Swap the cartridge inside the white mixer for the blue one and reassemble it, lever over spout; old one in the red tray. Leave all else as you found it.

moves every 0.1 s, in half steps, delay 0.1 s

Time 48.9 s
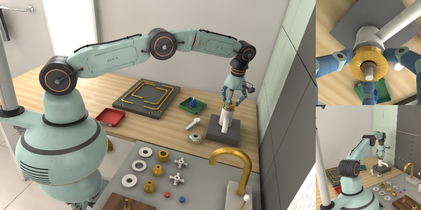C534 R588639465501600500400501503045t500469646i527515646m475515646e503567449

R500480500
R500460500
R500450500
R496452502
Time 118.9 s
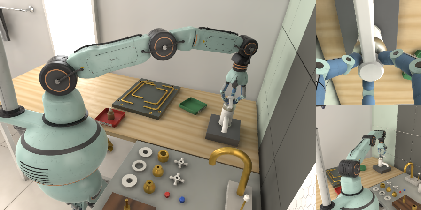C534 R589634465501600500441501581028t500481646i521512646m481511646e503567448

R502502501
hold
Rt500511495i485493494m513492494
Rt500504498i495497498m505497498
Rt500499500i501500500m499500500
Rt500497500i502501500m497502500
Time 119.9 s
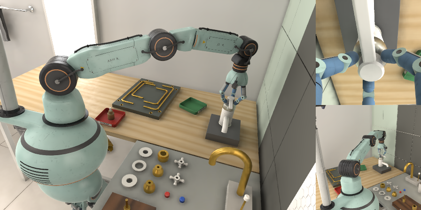C534 R589634465501600500441501581037t500476646i525514646m477514646e503568448

Rt500497500m499500500
R500498500t500497500
R500496500
R497484501
R496470502
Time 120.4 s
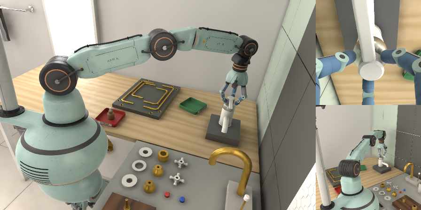C534 R589633465501600500441501581039t500472646i524514646m476514646e503567448

R496462502
R499462502
R500476500
hold
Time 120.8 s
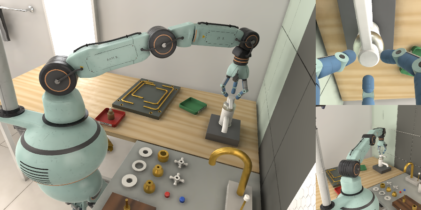C534 R588625466501600500441501581039t500472646i524514646m476514646e502565448

hold
hold
R500502500t500504500i497498500m503498500
hold
R500502500t500504500i497498500m503498500
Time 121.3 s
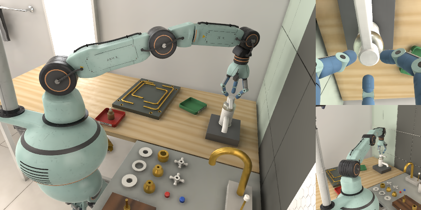C534 R588625465501600500441501581036t500474646i523513646m477513646e502565448

R500504500t500504500i497498500m503498500
Rt500504500i497498500m503498500
R500502500t500504500i497498500m503498500
R500502500t500504500i497498500m504498500
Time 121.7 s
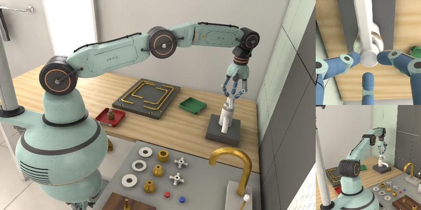C534 R588626465501600500441501581027t500479646i519511646m481511646e502565448

Rt500504500i497498500
R500502500t500504500i496499500m504498500
R500502500t500504500i496499500m504498500
R500502500t500504500i496498500
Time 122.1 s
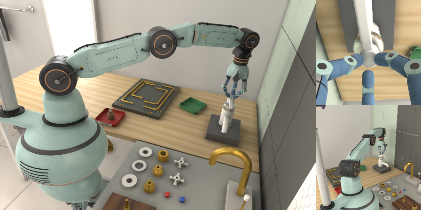C534 R588626465501600500441501581018t500484646i515509646m485508646e502565448

R500504500t500504500i497498500m504498500
R500510500t500504500i497498500m504498500
R499516502t500504500i496498500m504498500
R499520502t500504500i497498500m504498500
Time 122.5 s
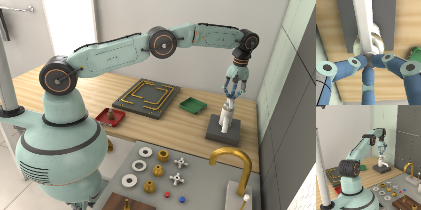C534 R588627465501600500441501581009t500489646i512507646m489506646e502566448

R500530500t500505500i496498500m504498500
R499536502i496498500m504498500
R499540502t500505500i497497500m503497500
R498540503i497497500m504497500
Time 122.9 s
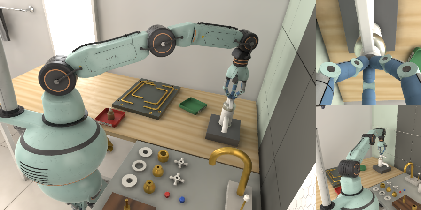C534 R588628465503600499441502581002t500492647i508506646m493505647e502564448

Ri496497500
R500534504t500504498i497497498m503497498
R500524504t500510495i490493493m511493493
R500512504t500516491i483490488m518489488
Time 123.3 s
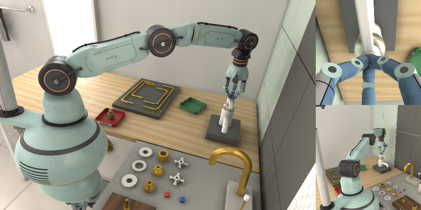C534 R588627465503600499441502581000t500492647i507504647m493505647e502564448

R497498505t500517491i481489487m519488487
R497496505
R499496502t500516491m518489487
hold
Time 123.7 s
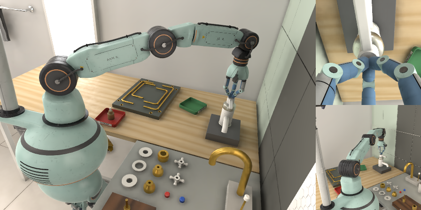C534 R588627466501600499441501581000t500494647i506504646m495504646e502565449

hold
R500498500t500515491i482490487
R500496500t500506495i491494492m509494492
R500496500t500489499i507504498m493504498
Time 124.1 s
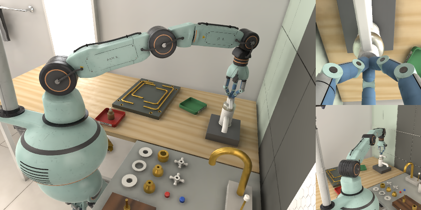C534 R588627466501600500441501581000t500494647i506504646m495504646e502565448

R500498500t500477500i519511501m480511501
Rt500478501i520511502m480511502
hold
Rt500496500i506504500m494503500
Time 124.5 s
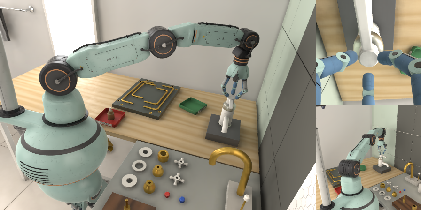C534 R588626466501600500441501581037t500472646i523513646m477513647e502565448

hold
R500502500i500501500
R500506500
R500516500
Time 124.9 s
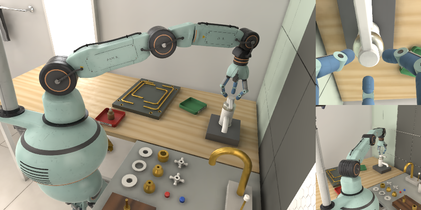C534 R588627466501600500441501581044t500470646i526515646m474515646e502565448

R500526500
R500528500
R500522500
R500514500
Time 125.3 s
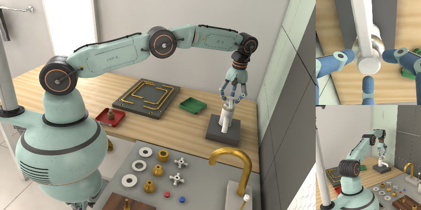C534 R588631466501600500441501581044t500470646i526515646m474515646e502565449

hold
hold
hold
Rt500505500i496498500m504498500
R500502500
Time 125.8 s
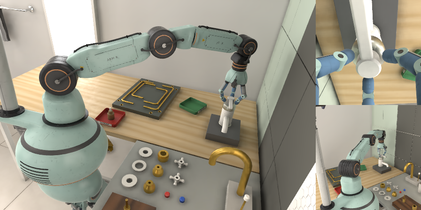C534 R588633466501600500441501581044t500470646i526515646m474515646e502566449

Rt500505500i496497500m504498500
Rt500505500i496497500m504498500
Rt500505500m504498500
Rt500499500i496498500m504498500
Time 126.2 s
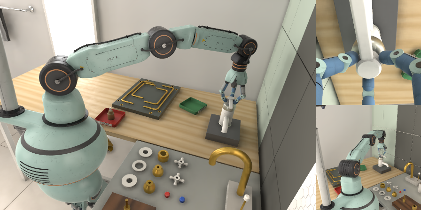C534 R588633465501600500441501581032t500477647i521512647m479512646e502566449

R500498500i501500500m504498500
R500494500t500505498i496498498m503498498
Rt500509497i492495496m507496496
Rm508496496
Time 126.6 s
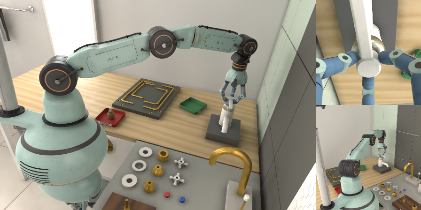C534 R588632466501600500441501581030t500477646i521512647m481511647e502565449

Rt500508497i491494496m509495496
Rt500508497i490493496m510494496
Rt500507498i492495497m508496497
R500498500t500502499i497498499m502499499
R500500500t500499500i501501500m499501500
Rt500497500i503502500m497502500
R500498500t500495500i504502500m496502500
R500478500t500483500i515508500m486508500
R497452501t500480500i517509500m482510500
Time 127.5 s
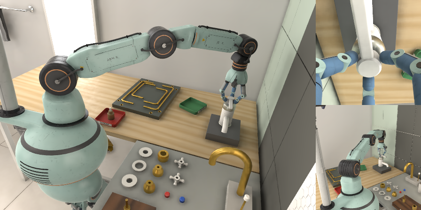C534 R588632465501600500441501581035t500474647i523514647m478513647e502566449

R489426498
R479412496
R459428491
R439454488
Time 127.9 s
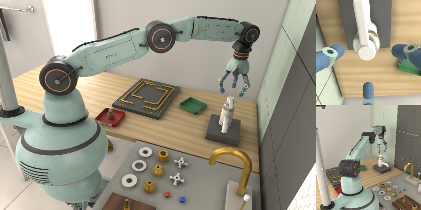C534 R586618465501600500441501581073t500455647i539522647m462522647e500558448

R435468488
R444476488
R459486491
R482494496
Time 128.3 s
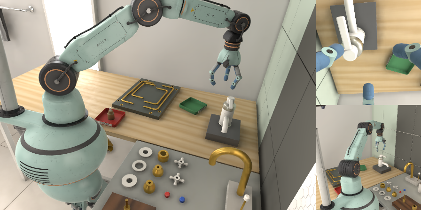C534 R573610463502600500441501581075t500454647i539523647m461523647e487536447

hold
hold
hold
hold
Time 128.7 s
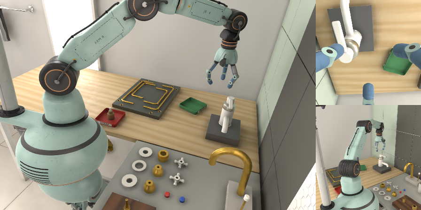C534 R571609462501600500441501581075t500454647i539523647m461523647e485534447

hold
hold
hold
hold
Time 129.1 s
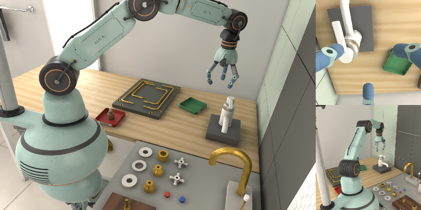C534 R571609462501600500441501581075t500454647i539523647m461523647e486534447

hold
hold
hold
hold
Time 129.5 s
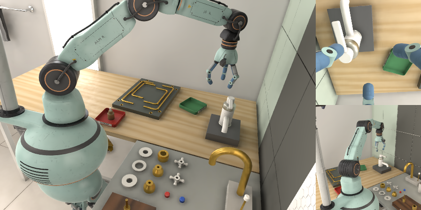C534 R571609462501600500441501581075t500454647i539523647m461523647e486534447

done
